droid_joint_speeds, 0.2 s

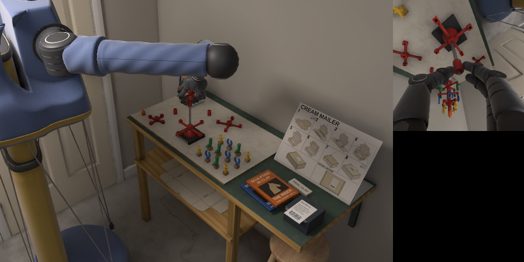R joints 96 46 -113 117 -47 4 7, 668 -97 229, 1 43 -90, -88 43 20, 19, tips 0 -19 177, 15 17 179, -15 27 178. Torso joints 883. Base. Camera -224 -1682 1300, 42 71 -57, 86 -51 -1

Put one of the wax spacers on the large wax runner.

[-0.26, -0.07, -0.12, -0.16, 0.20, -0.16, -0.20, 0.97, 0.000, 0.005, 0.000, 0.000, -0.004, -0.005, 0.000, 0.000, 0.000, 0.000, 0.000, 0.000, 0.00]
